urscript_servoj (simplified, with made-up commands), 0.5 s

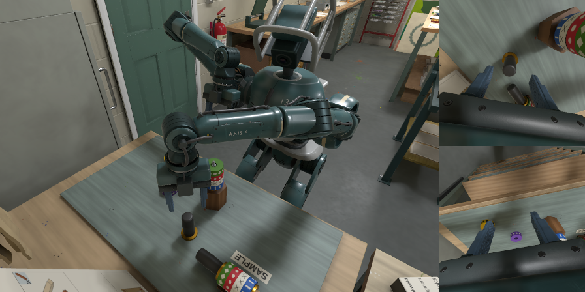R joints 148 33 -106 125 -55 77 -103, 313 -83 1013, 26 3 -97, -11 99 0, 66. L joints 119 2 -123 41 132 -93 84, 589 75 983, 1 0 -100, -79 62 -1, 66. Torso joints 244. Base. Camera 820 386 1456, -59 -53 -62, -67 74 0
right: servoj([2.5854, 0.5718, -1.8415, 2.1744, -0.9524, 1.3506, -1.7949])
right: rq_move(102)
left: servoj([2.0744, 0.0293, -2.1404, 0.7159, 2.2975, -1.6264, 1.4639])
left: rq_move(102)
set_torso([0.244])
set_base([0.000, 0.000, 0.0000])

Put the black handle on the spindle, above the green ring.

right: servoj([2.5854, 0.5716, -1.8412, 2.1731, -0.9516, 1.3513, -1.7958])
left: servoj([2.0379, 0.0402, -2.0960, 0.7093, 2.2469, -1.6189, 1.5192])
